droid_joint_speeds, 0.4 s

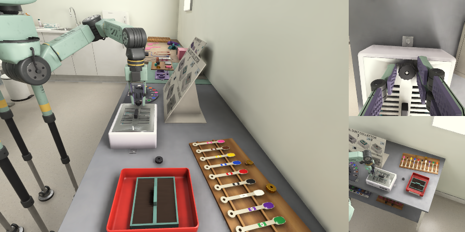R joints -72 111 82 120 68 87 -151, 626 61 95, 0 0 -100, 97 23 0, 31. Torso joints 597. Base. Camera 828 -601 415, -5 86 -50, 99 9 5

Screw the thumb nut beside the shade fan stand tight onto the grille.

[0.00, -0.03, -0.02, 0.00, 0.02, 0.03, 0.22, 1.00, 0.000, 0.000, 0.000, 0.000]
